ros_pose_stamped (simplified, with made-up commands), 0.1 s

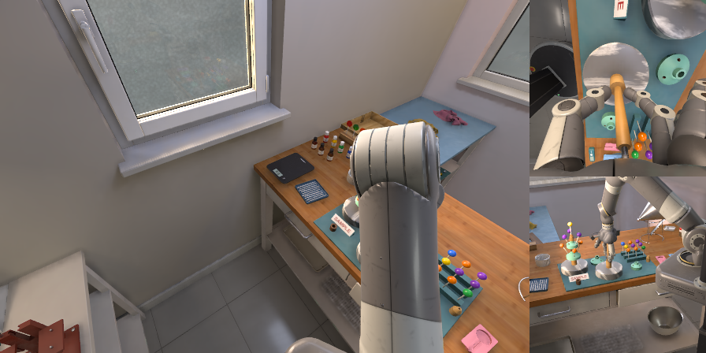R 577 -46 116, 5 -3 -100, 87 -50 5, 20, tips 0 -23 176, 30 123 158, 0 21 178, -30 121 161. Base. Camera 15 189 871, 66 28 -70, 39 -92 0
pose: {position: {x: 0.5773, y: -0.0465, z: 0.1160}, orientation: {x: 0.865, y: 0.501, z: 0.013, w: 0.024}}
gripper: {position: 0.0204}
thumb: {thumb_x: 0.0000, thumb_y: -0.0232, thumb_z: 0.1765}
index: {index_x: 0.0303, index_y: 0.1232, index_z: 0.1584}
middle: {middle_x: 0.0000, middle_y: 0.0205, middle_z: 0.1784}
ring: {ring_x: -0.0303, ring_y: 0.1207, ring_z: 0.1606}
base: {forward: 0.0000, left: 0.0000, turn_left: 0.000}

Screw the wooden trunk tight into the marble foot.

pose: {position: {x: 0.5775, y: -0.0467, z: 0.1163}, orientation: {x: 0.745, y: 0.667, z: 0.017, w: 0.021}}
gripper: {position: 0.0105}
thumb: {thumb_x: 0.0000, thumb_y: -0.0172, thumb_z: 0.1765}
index: {index_x: 0.0303, index_y: 0.1246, index_z: 0.1571}
middle: {middle_x: 0.0000, middle_y: 0.0150, middle_z: 0.1784}
ring: {ring_x: -0.0303, ring_y: 0.1240, ring_z: 0.1572}
